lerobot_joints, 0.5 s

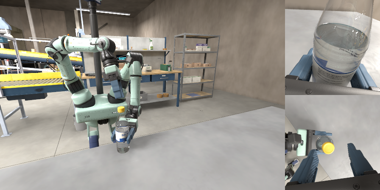R joints -8 36 39 78 -51 67 162, 479 38 1070, 34 14 -93, 90 -35 27, 60. L joints -14 49 -19 118 143 65 1, 501 28 872, 78 -58 -24, -60 -80 0, 64. Torso joints 324. Camera 1049 -81 1228, -90 36 -26, 37 93 -1
{"right_j1.pos": -8.4, "right_j2.pos": 35.9, "right_j3.pos": 39.1, "right_j4.pos": 77.8, "right_j5.pos": -50.9, "right_j6.pos": 67.1, "right_j7.pos": 162.3, "right_grip.pos": 64, "left_j1.pos": -13.9, "left_j2.pos": 49.1, "left_j3.pos": -18.9, "left_j4.pos": 118.0, "left_j5.pos": 143.3, "left_j6.pos": 65.2, "left_j7.pos": 0.6, "left_grip.pos": 69, "t1.pos": 323.8}

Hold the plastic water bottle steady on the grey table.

{"right_j1.pos": -16.0, "right_j2.pos": 52.3, "right_j3.pos": 35.0, "right_j4.pos": 51.6, "right_j5.pos": -46.5, "right_j6.pos": 90.3, "right_j7.pos": 153.6, "right_grip.pos": 48, "left_j1.pos": -13.8, "left_j2.pos": 49.2, "left_j3.pos": -19.0, "left_j4.pos": 117.9, "left_j5.pos": 143.2, "left_j6.pos": 65.2, "left_j7.pos": 0.6, "left_grip.pos": 64, "t1.pos": 323.8}
